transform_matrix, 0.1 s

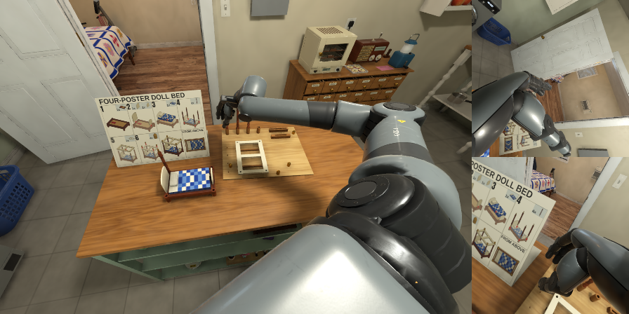R 641 -316 195, 10 30 -95, 97 -23 3, 38, tips 17 19 124, 26 74 125, 6 74 125, -13 40 66. L 431 153 630, 67 -73 13, -71 -59 38, 96, tips 17 13 122, 29 -106 123, 6 -107 125, -18 -107 121. Base. Head -33 50. Camera 115 -42 661, 54 -35 -76, -54 -84 0
right matrix: 0.213 0.972 0.099 0.641 0.925 -0.233 0.301 -0.316 0.316 0.028 -0.948 0.195; gripper: 0.038; thumb: 0.017 0.019 0.124; index: 0.026 0.074 0.125; middle: 0.006 0.074 0.125; ring: -0.013 0.040 0.066
left matrix: 0.203 -0.710 0.674 0.431 0.351 -0.589 -0.728 0.153 0.914 0.385 0.129 0.630; gripper: 0.096; thumb: 0.017 0.013 0.122; index: 0.029 -0.106 0.123; middle: 0.006 -0.107 0.125; ring: -0.018 -0.107 0.121
base: 0.000 0.000 0.000
head: -0.572 0.868

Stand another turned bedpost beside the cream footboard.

right matrix: 0.390 0.908 0.151 0.632 0.864 -0.418 0.280 -0.373 0.318 0.021 -0.948 0.198; ring: -0.013 0.040 0.067
left matrix: 0.203 -0.710 0.675 0.431 0.351 -0.590 -0.727 0.153 0.914 0.385 0.129 0.630
head: -0.569 0.868
